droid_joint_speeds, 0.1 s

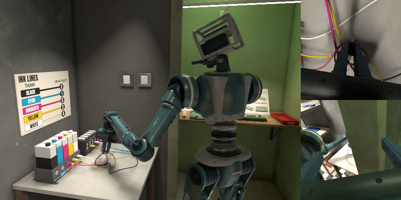R joints 60 36 -4 114 -58 81 -13, 355 -125 564, -2 99 -14, 100 2 0, 110. L joints -18 40 32 111 39 -100 -50, 307 524 83, 14 14 -98, -63 -75 -20, 12. Torso joints 491. Base. Camera -764 759 570, 89 -42 -18, -43 -90 1

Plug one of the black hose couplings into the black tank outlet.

[-0.01, 0.00, 0.00, 0.01, 0.00, 0.00, 0.00, 0.00, 0.04, -0.28, 0.39, -0.11, -0.31, -0.02, 0.62, 1.00, 0.003, 0.000, 0.000, 0.00]
